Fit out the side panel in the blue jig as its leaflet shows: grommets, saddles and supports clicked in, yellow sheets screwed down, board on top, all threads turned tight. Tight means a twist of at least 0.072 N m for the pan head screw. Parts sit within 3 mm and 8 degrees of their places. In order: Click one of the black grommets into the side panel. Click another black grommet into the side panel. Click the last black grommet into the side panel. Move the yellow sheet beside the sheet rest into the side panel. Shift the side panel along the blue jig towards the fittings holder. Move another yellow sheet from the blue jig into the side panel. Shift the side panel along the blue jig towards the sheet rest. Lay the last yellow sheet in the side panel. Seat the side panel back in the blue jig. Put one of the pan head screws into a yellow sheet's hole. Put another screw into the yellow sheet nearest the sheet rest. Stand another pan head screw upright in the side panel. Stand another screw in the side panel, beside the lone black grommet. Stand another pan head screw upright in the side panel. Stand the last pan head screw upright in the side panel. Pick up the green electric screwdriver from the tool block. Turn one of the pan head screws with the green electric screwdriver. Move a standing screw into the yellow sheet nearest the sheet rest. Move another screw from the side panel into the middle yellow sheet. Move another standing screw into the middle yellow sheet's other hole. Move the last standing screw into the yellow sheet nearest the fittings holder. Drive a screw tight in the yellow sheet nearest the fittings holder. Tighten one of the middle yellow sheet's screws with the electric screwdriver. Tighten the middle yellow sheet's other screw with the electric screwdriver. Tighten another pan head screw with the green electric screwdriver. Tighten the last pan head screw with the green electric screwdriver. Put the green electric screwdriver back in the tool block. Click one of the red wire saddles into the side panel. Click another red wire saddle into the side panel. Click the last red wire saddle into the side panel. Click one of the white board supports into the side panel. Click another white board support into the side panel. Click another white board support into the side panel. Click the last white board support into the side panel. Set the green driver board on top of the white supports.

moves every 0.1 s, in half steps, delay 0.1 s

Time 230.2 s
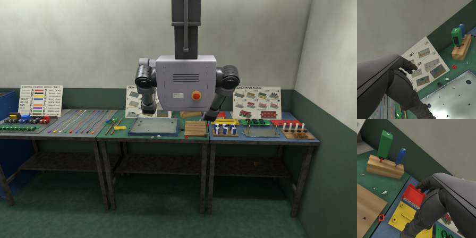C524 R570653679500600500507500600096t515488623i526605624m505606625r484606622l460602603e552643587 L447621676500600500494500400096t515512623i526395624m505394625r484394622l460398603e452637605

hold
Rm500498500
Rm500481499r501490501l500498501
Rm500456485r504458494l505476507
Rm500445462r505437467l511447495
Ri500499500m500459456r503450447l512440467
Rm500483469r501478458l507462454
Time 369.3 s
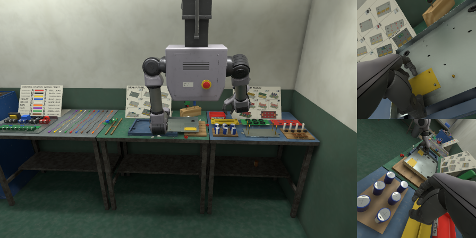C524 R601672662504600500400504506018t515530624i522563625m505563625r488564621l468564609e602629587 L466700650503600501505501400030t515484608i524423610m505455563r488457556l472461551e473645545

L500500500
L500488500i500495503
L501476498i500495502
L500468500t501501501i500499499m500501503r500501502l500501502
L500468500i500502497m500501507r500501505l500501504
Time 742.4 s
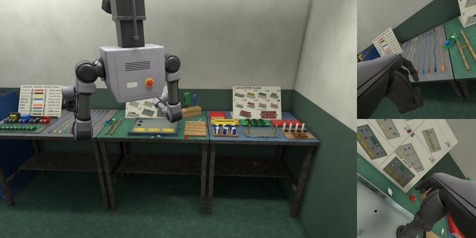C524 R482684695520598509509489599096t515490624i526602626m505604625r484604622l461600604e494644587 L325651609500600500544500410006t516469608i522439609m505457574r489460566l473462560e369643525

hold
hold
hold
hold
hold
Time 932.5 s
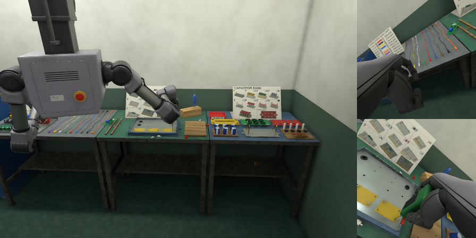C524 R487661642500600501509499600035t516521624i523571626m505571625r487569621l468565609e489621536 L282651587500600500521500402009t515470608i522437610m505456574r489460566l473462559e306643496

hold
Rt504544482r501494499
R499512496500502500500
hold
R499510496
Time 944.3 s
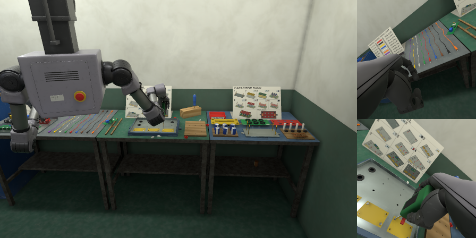C524 R469661652500600500509500600035t516521624i523571626m505571626r487568621l468565609e468630547 L282651587500600500521500402009t515470608i522437610m505456574r489460566l473462559e306643496

R499510496
hold
hold
R499510498498502499500
hold
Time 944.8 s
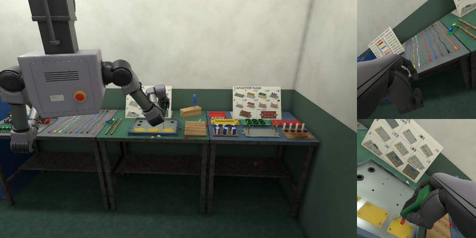C524 R469661651500600501510499599035t516521624i523571626m505571626r487568621l468565609e468630547 L282651587500600500521500402009t515470608i522437610m505456574r489460566l473462559e306643496

hold
R499512496
R501512498498502501500
hold
hold
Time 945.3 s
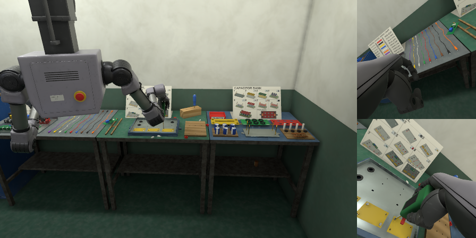C524 R469661652500600501511499599035t516521624i523571626m505571626r487568621l468565609e467631548 L283651587500600500521500402009t515470608i522437610m505456574r489460566l473462559e306643496

hold
R500510494500502500500
hold
R500512494
R499512496
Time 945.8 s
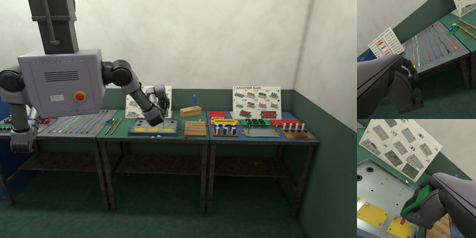C524 R469661652500600501512499599035t516521624i523571626m505571626r487568621l468565609e467631547 L282651587500600500521500402009t515470608i522437610m505456574r489460566l473462559e306643496

hold
R499510498498502501500
hold
hold
R501512496
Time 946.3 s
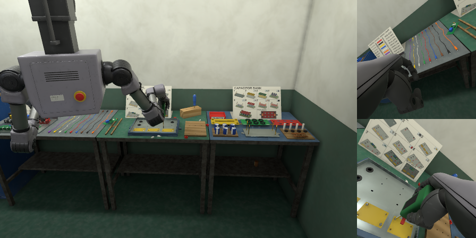C524 R469661652500600501513499599035t516521624i523571626m505571626r487568621l468565609e467631547 L282651587500600500521500402009t515470608i522437610m505456574r489460566l473462559e306643496

hold
R497512495498502499500
hold
hold
R501510496
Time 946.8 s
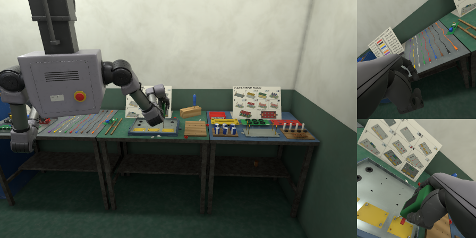C524 R469661652500600501514499599035t516521624i523571626m505571626r487568621l468565609e466631547 L282651587500600500521500402009t515470608i522437610m505456574r489460566l473462559e306643496

hold
R500512494500502500500
hold
R501512498498502501500t506544481m500485494r500495499
R501512498
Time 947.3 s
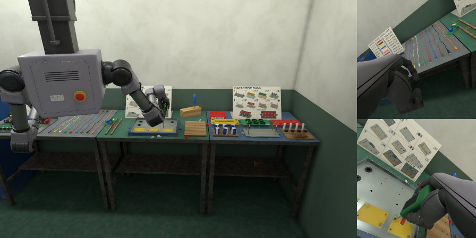C524 R469661652500600501515499599035t515521624i523571626m505571626r487569621l468565609e466631547 L283651587500600500521500402009t515470608i522437610m505456574r489460566l473462559e306643496

hold
hold
R501500498500500500500
Rt512545482i498476492
hold
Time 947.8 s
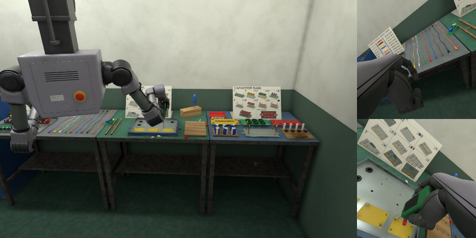C524 R469662652500600500514500599035t511520624i522569625m505572625r487571622l468565609e467631548 L282651587500600500521500402009t515470608i522437610m505456574r489460566l473462559e306643496

R502500499t516545482
hold
Rt517546481
R502500499500502500500
R502496499500488500500t518546481
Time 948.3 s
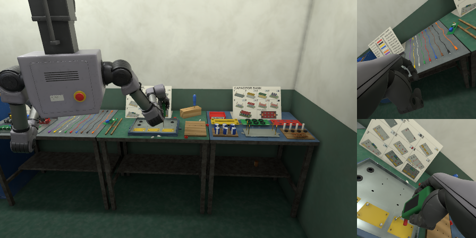C524 R469661652500600501512499599035t509520624i522569625m505572625r487572622l468565609e467631547 L282651587500600500521500402009t515470608i522437610m505456574r489460566l473462559e306643496

R501492498500476500500
R501492498500470500500
R498492499500468500500
R498492501500466500500i498474490
R500492500502466501500
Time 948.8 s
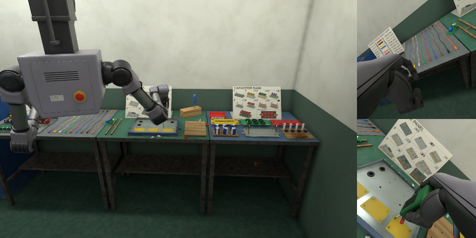C524 R470661651500600500491500600036t518520625i523571626m505571625r487568621l468565609e473628547 L282651587500600500521500402009t515470608i522437610m505456574r489460566l473462559e306643496

R501492498502466501500t504544481i498472490m500486495r500497499
R504494499499470502500t500544481
R501500502498482501500
R501498502t498544481r500498500
hold
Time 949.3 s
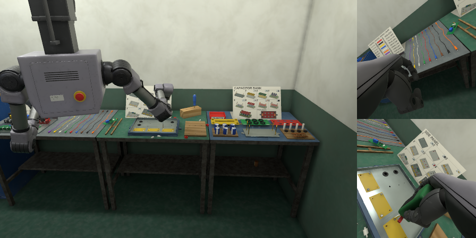C524 R470660651500600501460499592035t523521625i523572626m505570625r488565620l468565609e478624549 L282651587500600500521500402009t515470608i522437610m505456574r489460566l473462559e306643496

hold
R500486500
R498476499500502500500t500544481r500496499
R487478495500512500500
R474486489500522500500
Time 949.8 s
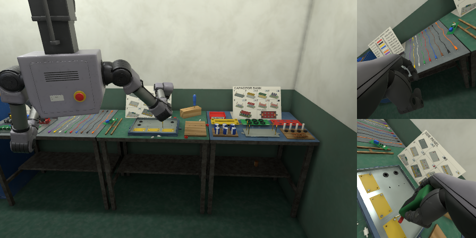C524 R469658651499600500461500592035t521521625i523572626m505570625r488566621l468565609e479623549 L282651587500600500521500402009t515470608i522437610m505456574r489460566l473462559e306643496

R461496484500530500500
R459500483500534500500t500544481
R459500483500534500500
R459500483500534500500
R462502488498532499500
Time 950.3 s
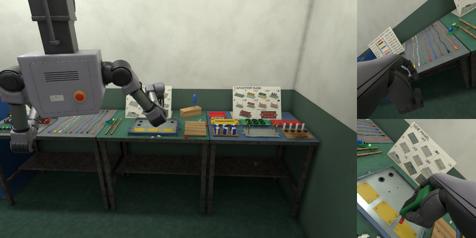C524 R461657647499600501484499599035t518521625i523572626m505571626r487567622l468565609e469631544 L282651587500600500521500402009t515470608i522437610m505456574r489460566l473462559e306643496

R465504491499526498500
R479502492501514498500
R495500497500504500500
hold
hold
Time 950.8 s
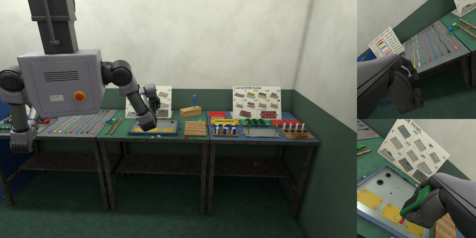C524 R453658644500600500507500600035t516521624i523571626m505571626r487568622l468565609e457636543 L282651587500600500521500402009t515470608i522437610m505456574r489460566l473462559e306643496

hold
hold
R510498501
R520498501
R525500500
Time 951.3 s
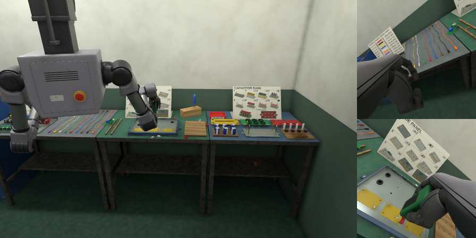C524 R454658644500600500507500600035t516521624i523571626m505571626r487568622l468565609e458636543 L282651587500600500521500402009t515470608i522437610m505456574r489460566l473462559e306643496

R523500500
R519500499
R518500501
R512502501
R506504502
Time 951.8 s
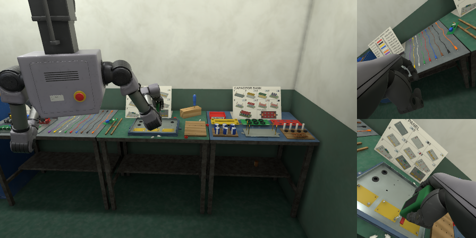C524 R459658644500600500507500600035t516521624i523571626m505571626r487568622l468565609e464634542 L282651587500600500521500402009t515470608i522437610m505456574r489460566l473462559e306643496

R502504501
hold
hold
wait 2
R500498500
R500502500
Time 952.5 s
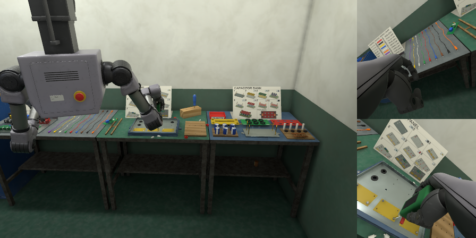C524 R460659644500600500507500600035t516521624i523571626m505571626r487568622l468565609e465634542 L282651587500600500521500402009t515470608i522437610m505456574r489460566l473462559e306643496

R500506500
R499510498
R499512498
R499512498498500499500
R499512496498502499500
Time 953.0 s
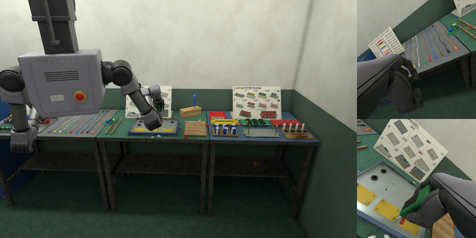C524 R460660644500600501507499600035t516521624i523571625m505571626r487568622l468565609e465634541 L283651587500600500521500402009t515470608i522437610m505456574r489460566l473462559e306643496

hold
R498510493
hold
hold
R499512496
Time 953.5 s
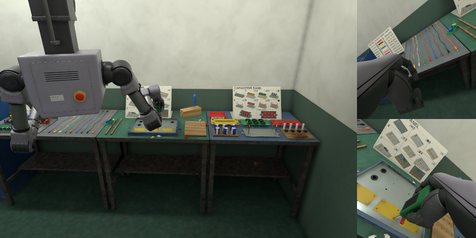C524 R460660644500600501508499600035t515521624i523571625m505571626r487569622l468565609e464635541 L282651587500600500521500402009t515470608i522437610m505456574r489460566l473462559e306643496

R501512498498502501500i498474491r501492498
hold
hold
hold
R500510494500502500500
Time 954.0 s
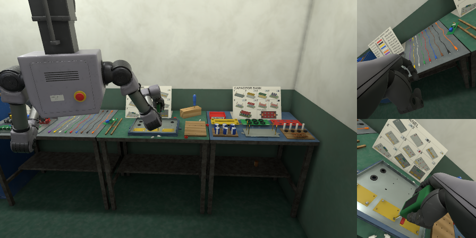C524 R460660644500600500508500600035t515521624i523571625m505571626r487569622l468565609e464635541 L283651587500600500521500402009t515470608i522437610m505456574r489460566l473462559e306643496

hold
hold
R499512496
R497512497498502499500
hold
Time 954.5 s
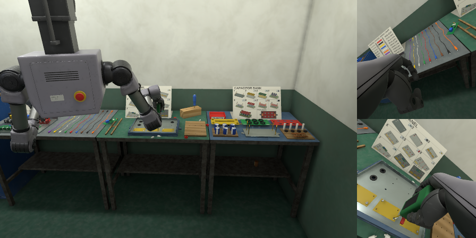C524 R460661644500600501509499600035t515521624i523571625m505571626r487569622l468565609e464635541 L283651587500600500521500402009t515470608i522437610m505456574r489460566l473462559e306643496

hold
hold
hold
R501510498498502501500
hold
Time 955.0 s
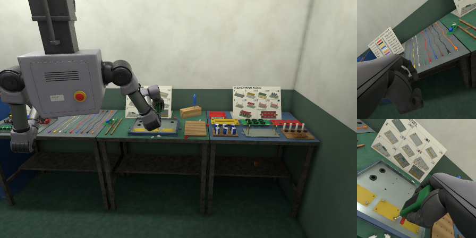C524 R460661644501600500510499599035t515521624i523571625m505571626r487569622l468565609e463635541 L283651587500600500521500402009t515470608i522437610m505456574r489460566l473462559e306643496

R501512496
Rt505544481
R498510493500502500500
hold
R497512495
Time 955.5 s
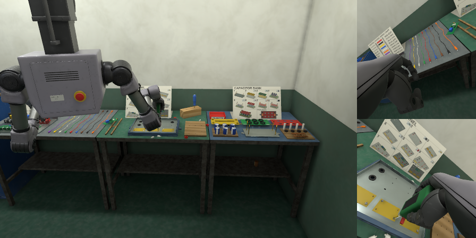C524 R460661644500600501512499599035t515521624i523571625m505571626r487568622l468565609e463635541 L283651587500600500521500402009t515470608i522437610m505456574r489460566l473462559e306643496

hold
hold
R501512496498502501500
hold
R501510496
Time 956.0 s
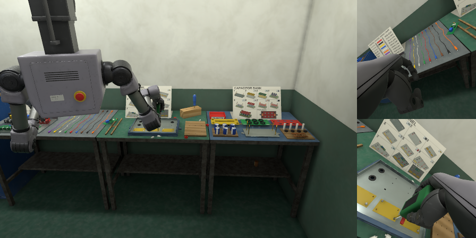C524 R460661644500600501512499599035t516521624i523571625m505571626r487568622l468565609e463635541 L282651587500600500521500402009t515470608i522437610m505456574r489460566l473462559e306643496

hold
hold
R499512498498502499500
hold
hold
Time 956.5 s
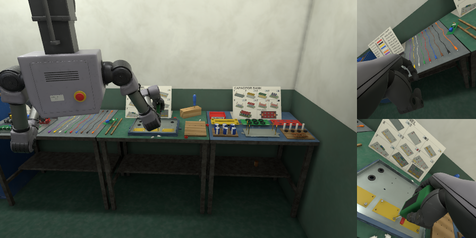C524 R460661644500600500513500599035t516521624i523571625m505571626r487568622l468565609e462635541 L283651587500600500521500402009t515470608i522437610m505456574r489460566l473462559e306643496

hold
hold
R498512493500502500500
hold
R501512496498502501500
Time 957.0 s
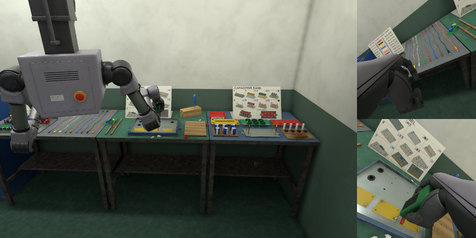C524 R460661644501600501514499599035t516521624i523571625m505571626r487568622l468565609e462636541 L283651587500600500521500402009t515470608i522437610m505456574r489460566l473462559e306643496

hold
hold
hold
hold
R499510498498502499500
